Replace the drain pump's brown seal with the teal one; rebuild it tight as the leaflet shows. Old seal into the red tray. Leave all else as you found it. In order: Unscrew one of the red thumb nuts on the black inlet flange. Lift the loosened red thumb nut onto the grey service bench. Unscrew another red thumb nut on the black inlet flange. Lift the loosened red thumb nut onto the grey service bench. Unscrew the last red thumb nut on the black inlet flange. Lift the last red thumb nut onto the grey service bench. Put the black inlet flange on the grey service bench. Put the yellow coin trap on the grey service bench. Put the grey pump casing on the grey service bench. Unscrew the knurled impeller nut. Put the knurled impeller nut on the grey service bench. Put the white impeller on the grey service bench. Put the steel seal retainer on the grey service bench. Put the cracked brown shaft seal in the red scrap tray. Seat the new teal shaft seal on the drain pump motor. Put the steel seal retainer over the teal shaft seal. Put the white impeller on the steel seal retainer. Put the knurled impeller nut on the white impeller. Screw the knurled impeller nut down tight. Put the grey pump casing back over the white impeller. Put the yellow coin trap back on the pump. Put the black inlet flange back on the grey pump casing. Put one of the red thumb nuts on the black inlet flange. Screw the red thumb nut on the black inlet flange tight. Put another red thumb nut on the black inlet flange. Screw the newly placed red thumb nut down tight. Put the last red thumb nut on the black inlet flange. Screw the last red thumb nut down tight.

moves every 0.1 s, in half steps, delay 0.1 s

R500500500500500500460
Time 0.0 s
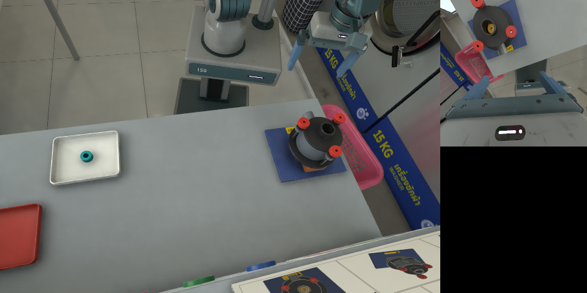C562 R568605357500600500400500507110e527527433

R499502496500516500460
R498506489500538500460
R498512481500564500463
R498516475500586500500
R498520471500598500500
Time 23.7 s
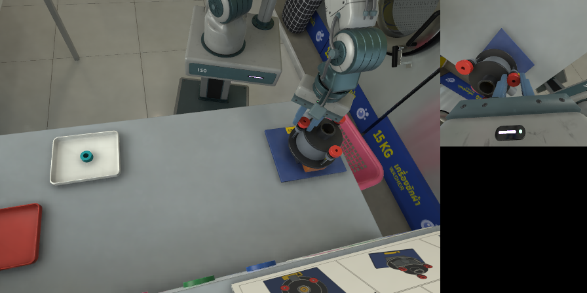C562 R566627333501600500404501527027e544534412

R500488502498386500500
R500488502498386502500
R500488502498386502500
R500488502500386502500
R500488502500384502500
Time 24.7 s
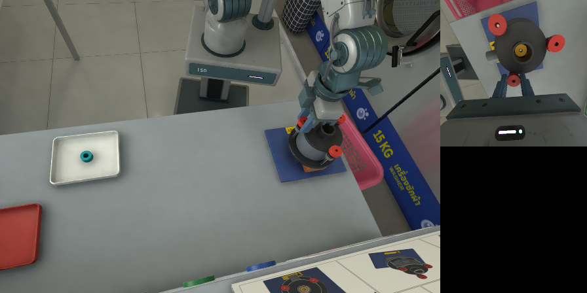C562 R567627333501600499514499401027e538533410

R498488500498386502500
R498488500498386502500
R500488500498386502500
R500488500498386502500
R500488500498386500500
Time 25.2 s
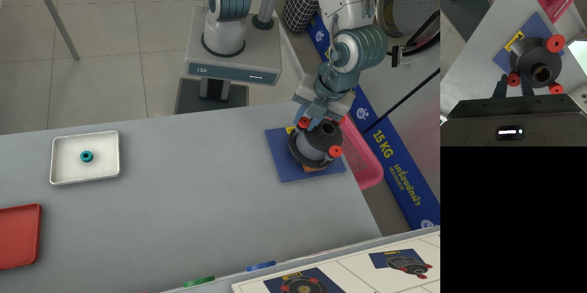C562 R566627333501600499593499462027e534533409

R500496500500398500500
R498504500500428502500
R500504500500456502500
R500504500500468500500e478504487
R500504500502470500500e452508475
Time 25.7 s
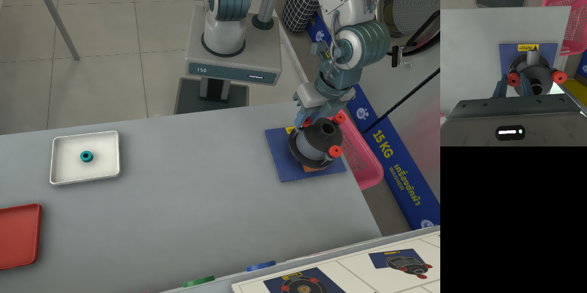C562 R566626333500600499594500533027e530533407

R500500500500478500500e454508477
R500498500
hold
hold
R500502500500496500500e486504491
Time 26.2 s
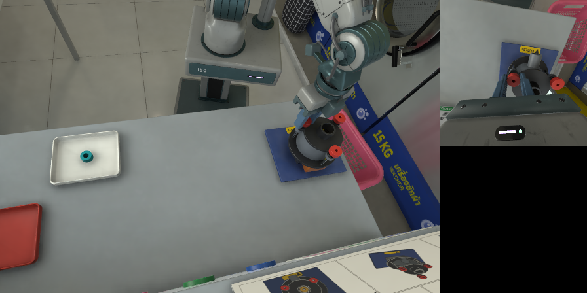C562 R566626333500600499591500542027e524534404

R500500500500490500500e476506486
R500500498500492498500e482504490
R500498500
hold
hold
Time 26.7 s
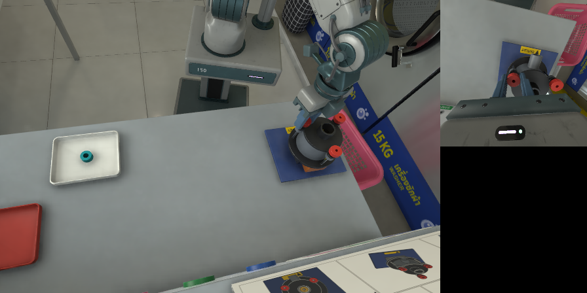C562 R566626333501600499589500546027e521535403

R500484500
R498470498500504500500
R495462495500526500500
R489466487500552500500
R480476473500576500500
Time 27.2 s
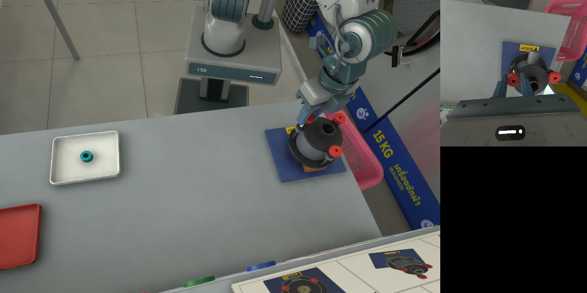C562 R566620333501600499594500535027e521534404

R468488460500590498500
R464502453502598498500
R462512452500602498500
R464522453500604500500
R465528457500604500500
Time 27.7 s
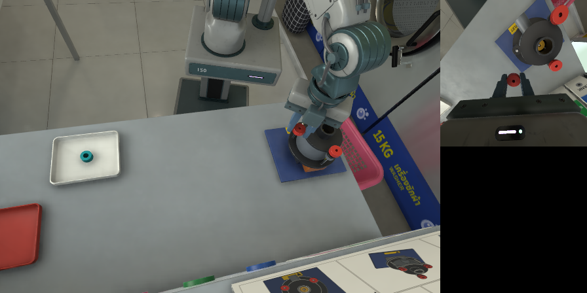C562 R557619322501600499587499452027e522536400

R469534458500604500500
R470538460500604500500
R471544465500604498500
R474548469500602498500
R478552472500602500500
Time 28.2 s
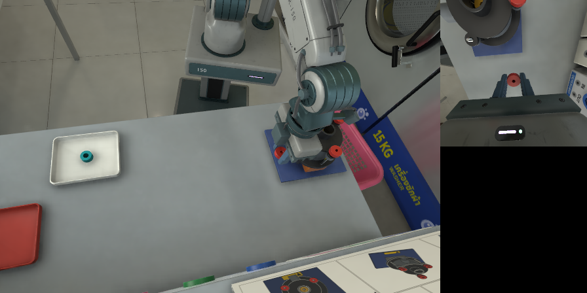C562 R548631311501600500502500400027e525542390

R481556475500604500500
R484558480500604500500
R487560485500604500500
R492560490500600500500
R495556493500594498500
